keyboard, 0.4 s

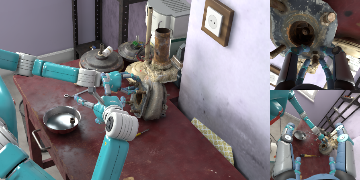R -65 850 1079, -32 29 90, 94 19 27, 126, tips 0 -73 123, 72 0 123, 0 72 123, -72 0 123. L 53 1107 1513, 92 29 26, -35 91 22, 41, tips 0 27 123, 27 0 123, 0 -28 123, -26 0 123. Camera 1227, 3 60 80, 100 -5 0

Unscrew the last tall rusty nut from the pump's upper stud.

L> r1 i44 e14 j12 x1
